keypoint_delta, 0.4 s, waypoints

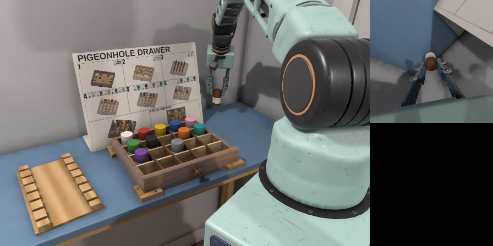R 138 385 1091, 4 94 34, -99 0 12, 34. Camera 489, 1 44 90, 100 -2 0

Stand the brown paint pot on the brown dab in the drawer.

R500443452466500502531500495
